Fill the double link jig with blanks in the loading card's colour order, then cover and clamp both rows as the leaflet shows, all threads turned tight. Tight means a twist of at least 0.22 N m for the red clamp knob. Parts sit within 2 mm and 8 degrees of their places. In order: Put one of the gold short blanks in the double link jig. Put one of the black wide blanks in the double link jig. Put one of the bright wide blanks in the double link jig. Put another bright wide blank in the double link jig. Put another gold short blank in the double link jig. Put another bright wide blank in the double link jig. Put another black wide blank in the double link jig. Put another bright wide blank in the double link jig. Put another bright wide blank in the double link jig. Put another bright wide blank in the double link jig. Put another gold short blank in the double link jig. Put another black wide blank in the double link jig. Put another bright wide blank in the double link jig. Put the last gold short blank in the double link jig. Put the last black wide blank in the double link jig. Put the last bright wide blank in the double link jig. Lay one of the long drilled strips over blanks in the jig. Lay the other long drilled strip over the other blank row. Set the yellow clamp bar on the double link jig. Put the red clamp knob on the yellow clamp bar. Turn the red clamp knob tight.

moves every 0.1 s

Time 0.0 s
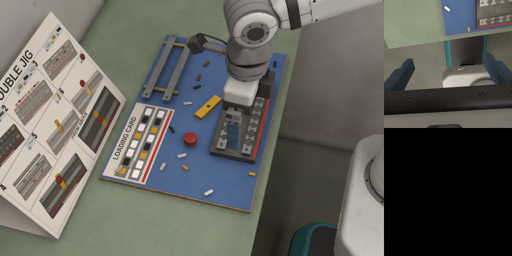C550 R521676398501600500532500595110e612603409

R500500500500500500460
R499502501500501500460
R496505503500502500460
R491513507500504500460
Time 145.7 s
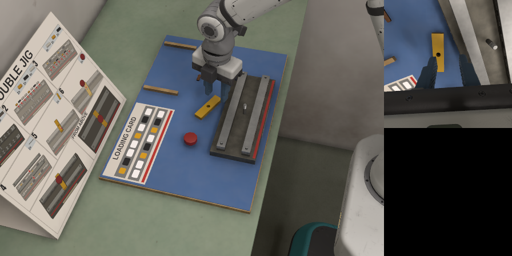C550 R510733466500600500582500443034e573614432

R489509504501505500500
R491510503501504500500
R494509502500503500500
R497507502500502501500
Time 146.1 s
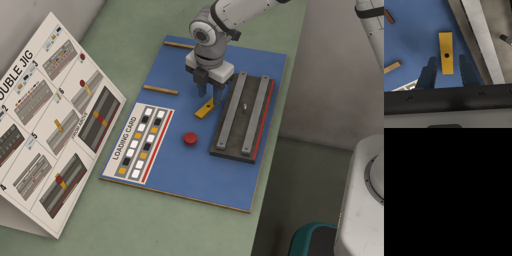C550 R507737468501600500579500438034e568617434

hold
R500501500
hold
hold
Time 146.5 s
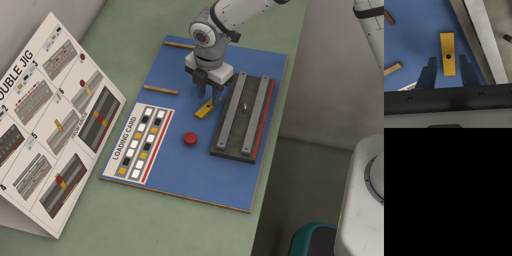C550 R506738468500600500578500438034e568617434

R500508499500501500500
R499515498500502500500
R499517498
R500513499
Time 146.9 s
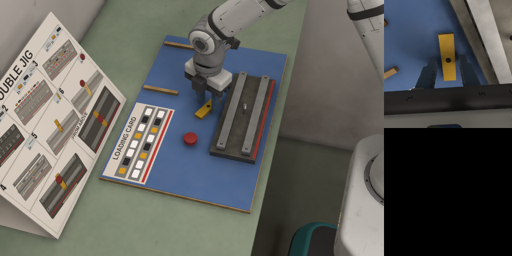C550 R506743467500600500577500436034e565619435

R501508500
R500505500
hold
hold
R500499500500500500466
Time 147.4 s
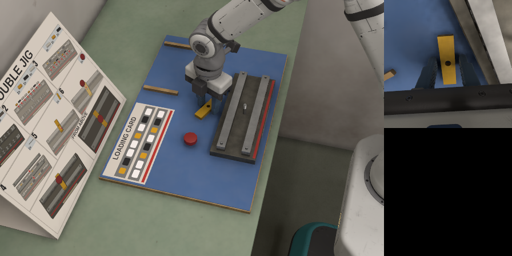C550 R506745467500600500577500436034e564620436

hold
hold
hold
hold
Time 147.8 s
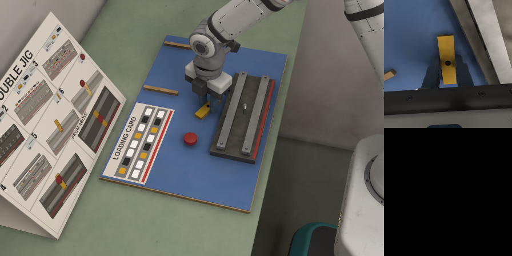C550 R506745467500600500577500436022e564620436

hold
hold
R500497500
R500492500
R500483500
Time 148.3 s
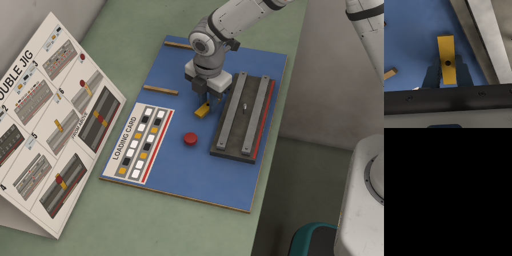C550 R506744467500600500577500436021e565620436

R501478500
R501483500
hold
hold
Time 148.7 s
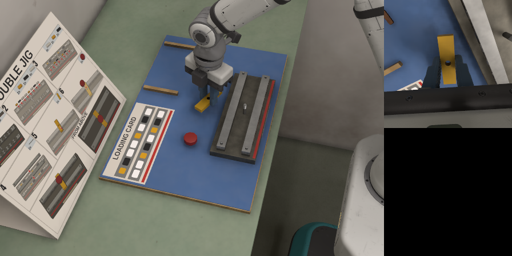C550 R506738467500600500577500436021e568617434

hold
R501497499500495500500
R503495498500489500500
R506493497500480500500
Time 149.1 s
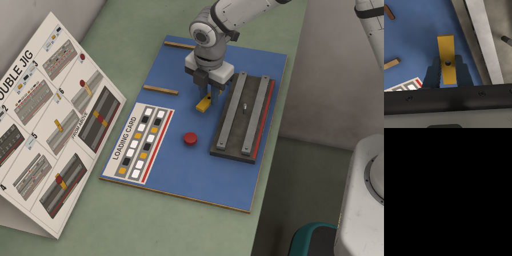C550 R507737467500600500583500445021e569617434

R509492497500473500500
R512491496500469499500
R513490495500469499500
R514490495500469500500
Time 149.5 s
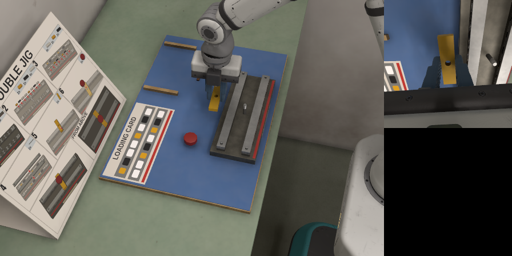C550 R512733465500600500599500485021e573614432

R514490495500468500500
R514491495500468500500
R514492495500469499500
R514493495500469499500
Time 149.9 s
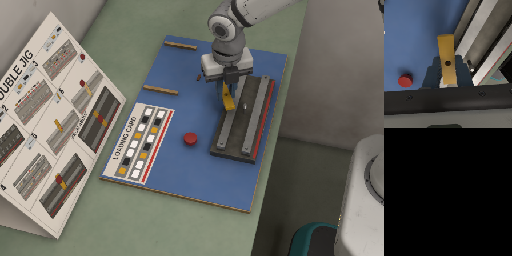C550 R517730463500600500595500530021e579611429

R513494495500468500500
R514495495500468500500
R514497495500469500500
R514498495500469500500
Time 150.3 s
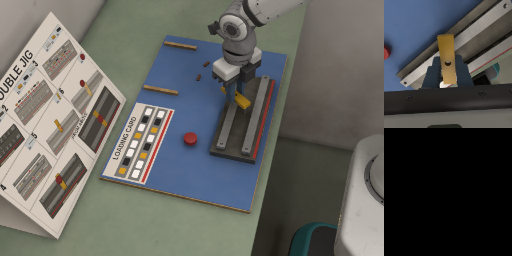C550 R523728461500600500573500569021e584609427

R513499495500468500500
R512500495500468499500
R510501496501470499500
R507502497501476500500
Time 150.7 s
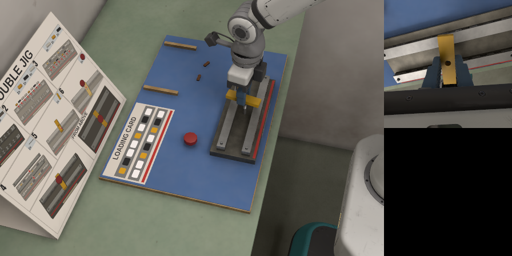C550 R528729459501600500537500593021e587608425

R505503498500483500500
R503505499
R501507500500497500500
R500505500
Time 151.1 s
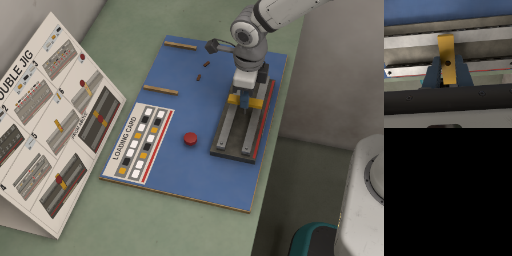C550 R529731459500600500526500597021e587608425

hold
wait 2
R500500500
R500502500
R500504500
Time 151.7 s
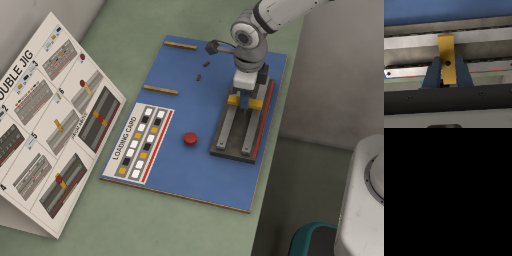C550 R528732459500600500526500597021e586608425

R500504500
R500504500
R500504500
R500505500
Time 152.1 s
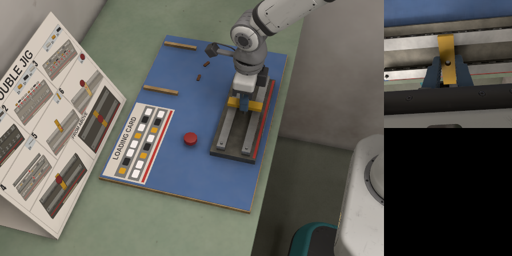C550 R528734459500600500526500597021e585608426

R500505500
R500505500
R500505500
hold
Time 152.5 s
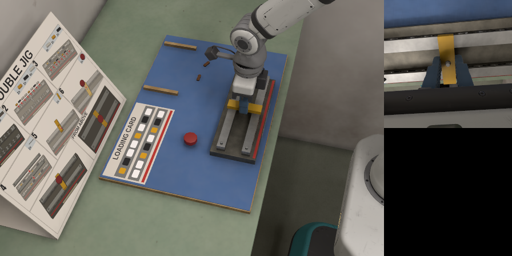C550 R528736459500600500526500597021e583609427

R501501500
hold
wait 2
R500501500500500500511
hold
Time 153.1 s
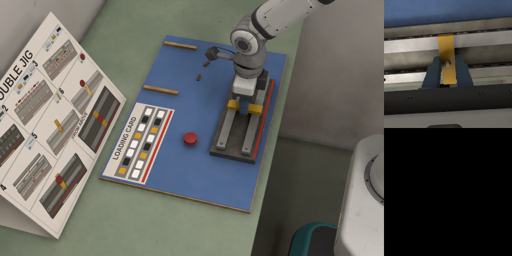C550 R528736459500600500526500597021e583609427

hold
hold
R500497500
R500494500
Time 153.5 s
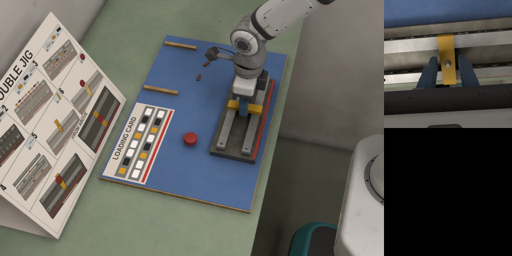C550 R528736459500600500526500597032e583609427

R500489500
R500486500
R497485498
R492489495
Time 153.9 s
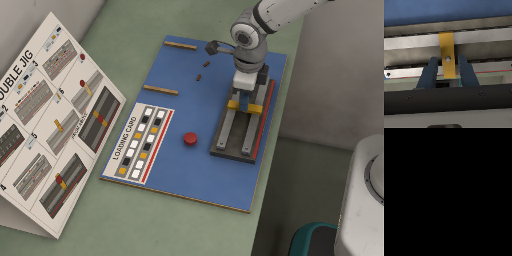C550 R528731459500600500526500597032e586608425

R482494490500500500513
R470499483
R458502477500499500500
R451505473
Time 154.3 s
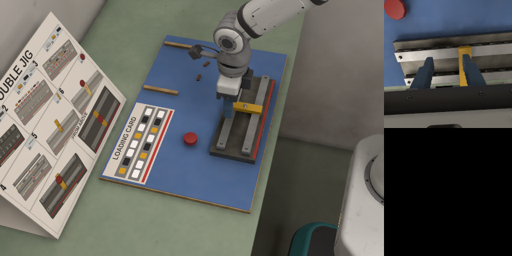C550 R517730453500600500526499597045e581610424

R450508472
R454511474
R463512479
R475511486
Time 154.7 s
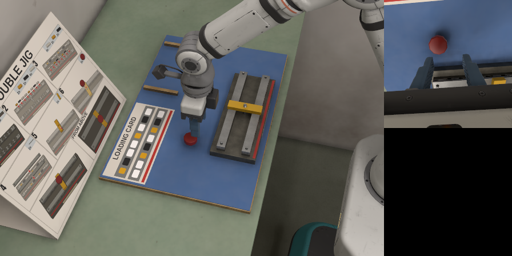C550 R498734442501600501525499597045e567615422

R487508493
R495504497
hold
R500499500
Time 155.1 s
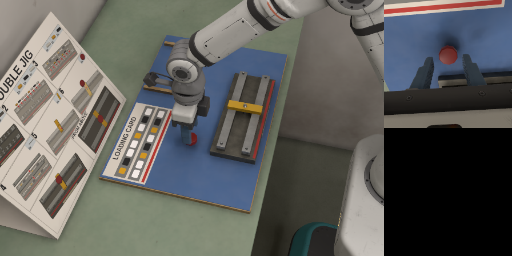C550 R495736440500600500525500597045e564617422

hold
hold
R500508500
R500516500500501500500
R500517500
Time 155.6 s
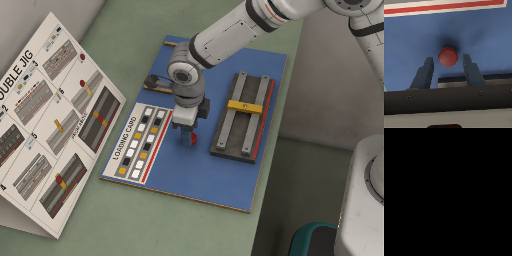C550 R495739440500600500526500597045e562618423

R500513501
R501507500
R501505500
hold
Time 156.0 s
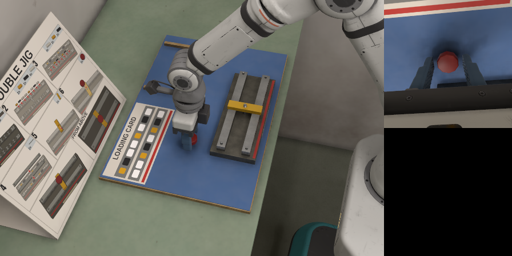C550 R495743440500600500526500597045e560619423

hold
R500500500500500500460
R500500500500500500460
R500500500500500500460
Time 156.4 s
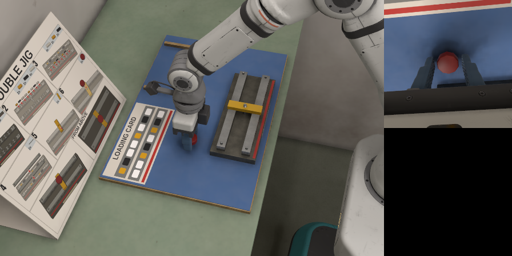C550 R495743440500600500526500597038e560620423

R500500500500500500460
R500500500500500500466
hold
R500499500
R500496500
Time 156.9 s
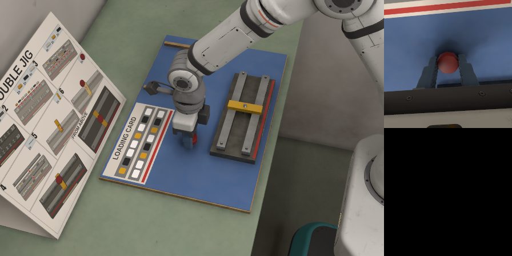C550 R495743440500600500526500597032e560620423

R500492500
R500484500
R500479500
R500483500
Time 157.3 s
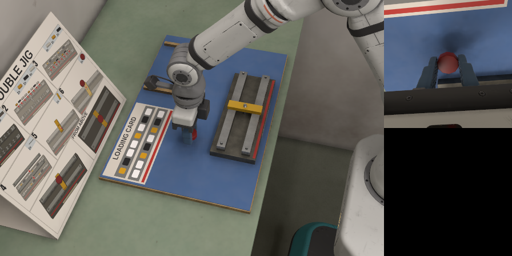C550 R495738440500600500526500597032e563618422

hold
hold
hold
R505496502500493500500
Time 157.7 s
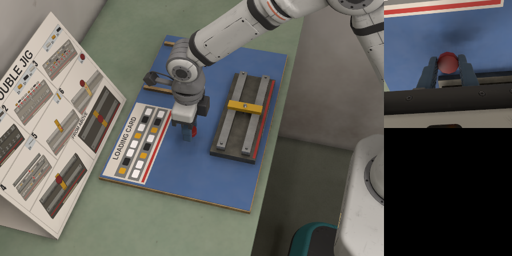C550 R495736440500600500526500597032e564617422

R510493505500485500500
R519490511500474500500
R527489515500464500500
R535488519500459500500
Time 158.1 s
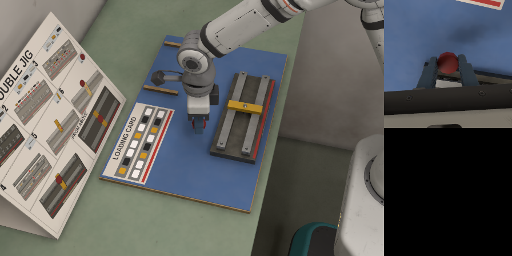C550 R500733443500600500499500600032e570614423

R539487521500459500500
R541488523501459499500
R540490523501458499500
R537492520501458499500
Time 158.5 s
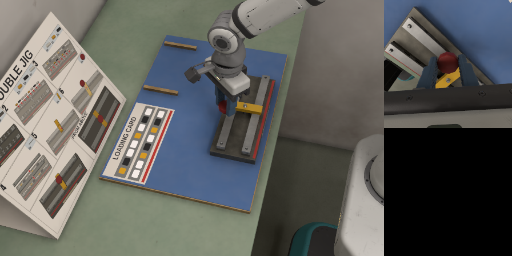C550 R518728453500600500438500578032e583609424

R532494517500459499500
R523498513500467499500
R514501508500478500500
R506506504501489500500
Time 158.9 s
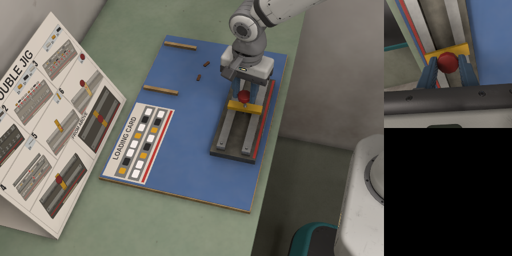C550 R528727459500600499409500542032e589607424

R502508501
hold
R500502500
hold
